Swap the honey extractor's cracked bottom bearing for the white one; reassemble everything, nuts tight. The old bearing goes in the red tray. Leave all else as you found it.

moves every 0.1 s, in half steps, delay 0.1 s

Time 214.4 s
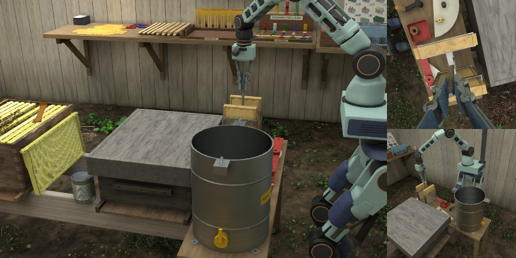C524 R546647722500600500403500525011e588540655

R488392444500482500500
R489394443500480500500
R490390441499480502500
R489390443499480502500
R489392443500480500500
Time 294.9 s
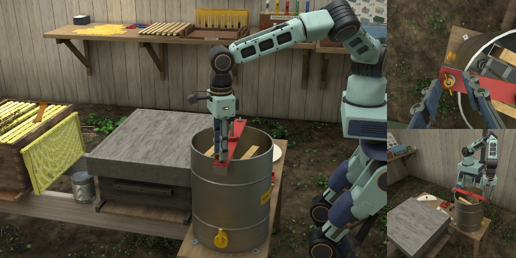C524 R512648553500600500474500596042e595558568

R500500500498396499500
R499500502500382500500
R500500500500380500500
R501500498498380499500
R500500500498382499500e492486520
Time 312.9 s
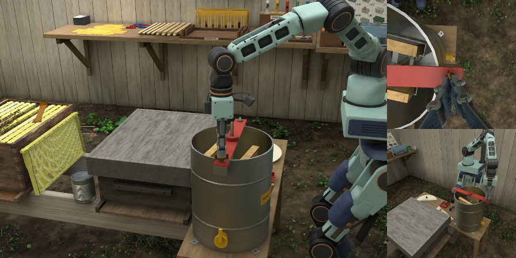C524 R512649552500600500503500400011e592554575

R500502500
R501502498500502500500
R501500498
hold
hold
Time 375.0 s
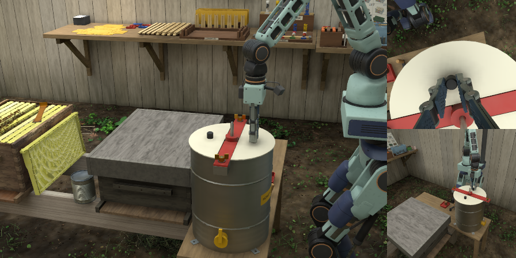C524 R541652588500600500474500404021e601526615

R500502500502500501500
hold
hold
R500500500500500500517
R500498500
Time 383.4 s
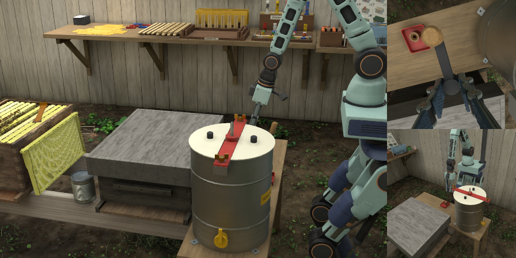C524 R548668654475597506475500403027e605524638

R498396499
R496396498
R495398497
R493416492
R490440484499500497500
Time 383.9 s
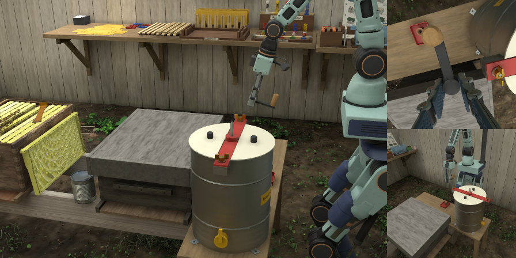C524 R548641653475597506475500403027e627516631

R482464466500500496500
R476478447499500493500
R469484425498502490500
R462482411497502489500
R458480402497500489500
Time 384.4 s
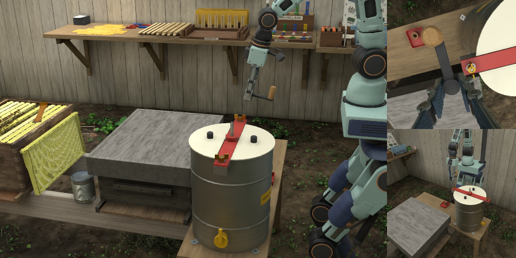C524 R541634637483598506474501403027e625516628

R458480402496500491500
R460482403496500491500
R460484403495500488500
R458486402495500488500
R460488403497500489500
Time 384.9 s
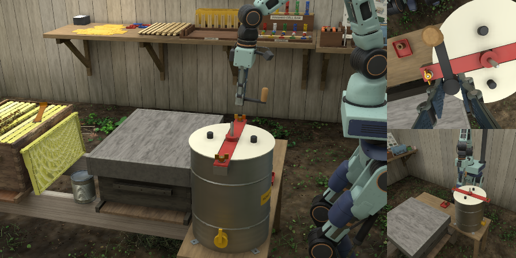C524 R530629610494600503474501404027e611521623

R462492411496502491500
R468498423495502493500
R479506449496500495500
R490512472499500497500
R497510489
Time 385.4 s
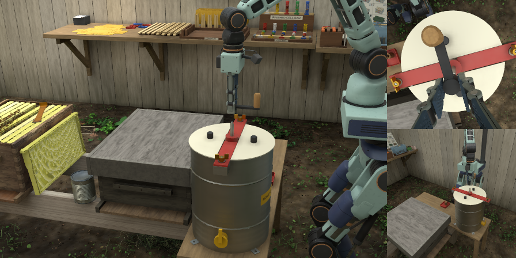C524 R523629592500600501473501404027e600527617

hold
hold
hold
R499518502
R499534502
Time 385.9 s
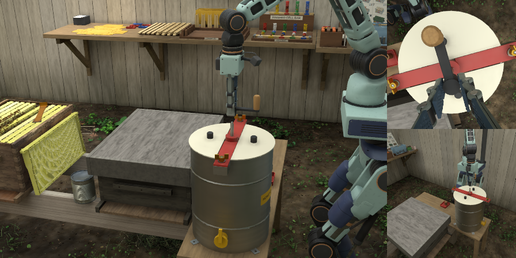C524 R523631592500600501473501404027e599527617

R499538502
R500532500
R502530501
R500528500
R500516500
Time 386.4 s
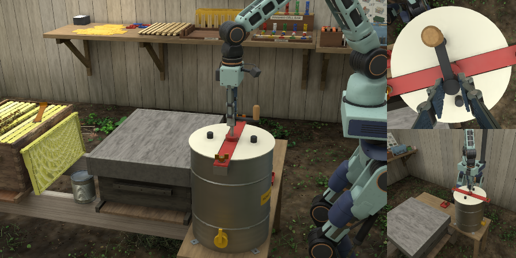C524 R523640592500600500473501404027e596529616

hold
hold
R500510500
R500522500
R501528503
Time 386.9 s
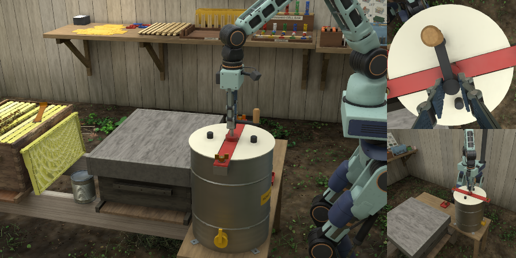C524 R523641592500600500473500404027e595530616

R501538503
hold
R499536502499500497500
hold
hold
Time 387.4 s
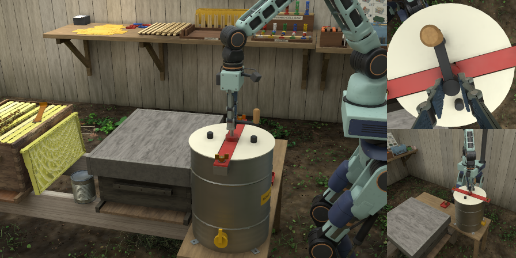C524 R523642592499600500473500404027e595530616

R500514500
R500500500
R500498500
hold
hold
R500496500500500500517
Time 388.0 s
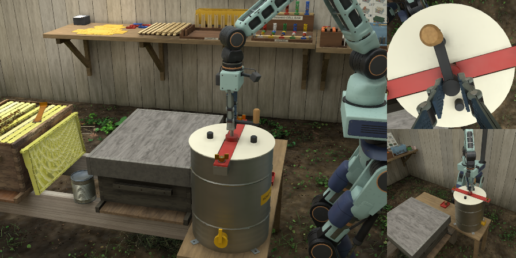C524 R523642592500600500473500404027e595530616

hold
hold
hold
R500502500
hold
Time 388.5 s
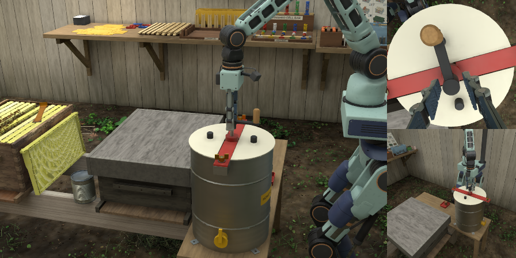C524 R523642592500600500473500404044e595530616

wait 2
R500474500
R500446500500500500517
R502418501
R505404498501500498540
R520398492501500498534
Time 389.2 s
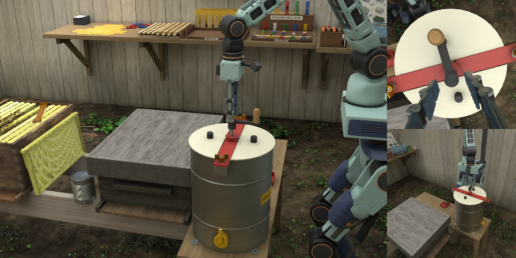C524 R523629592500600500473500404062e601526618

R538402488500500500540
R556412484500500500533
R564426481501500498523
R555446485
R539466491
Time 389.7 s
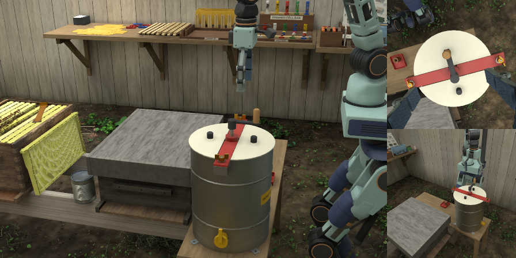C524 R536605588500600500473500404120e617519619

R519484494
hold
R500502500
hold
hold
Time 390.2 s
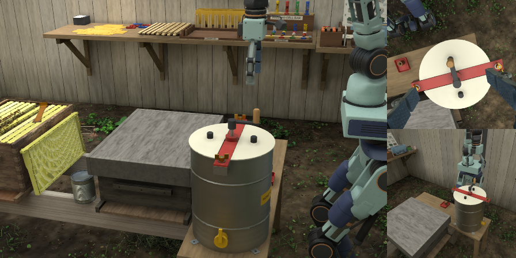C524 R539602587500600500473500404120e619518620

hold
hold
hold
hold
hold
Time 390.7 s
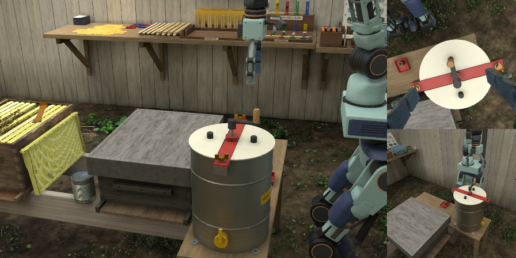C524 R540602588500600500473500404120e619518620

hold
hold
hold
hold
hold
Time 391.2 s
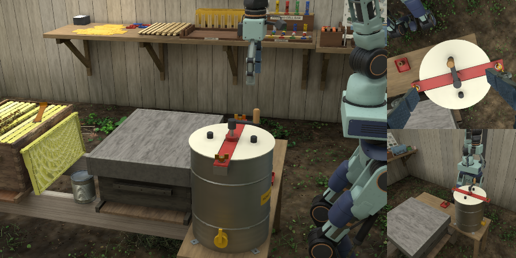C524 R539602588500600500473500404120e619518620

done
